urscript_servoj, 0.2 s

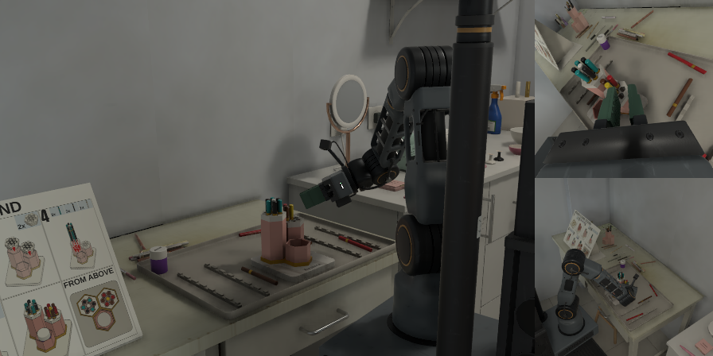R joints 41 6 133 78 67 -124, 426 -96 145, 68 61 -42, 60 -78 -18, 16. Torso joints 333. Base. Camera -386 956 537, 65 -72 -25, -75 -66 -2
servoj([0.7207, 0.1110, 2.3172, 1.3621, 1.1766, -2.1634])
rq_move(212)
set_torso([0.333])
set_base([0.000, 0.000, 0.0000])

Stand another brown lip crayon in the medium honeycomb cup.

servoj([0.6918, 0.0794, 2.2976, 1.2695, 1.0445, -1.9947])
set_base([0.000, 0.000, 0.0001])
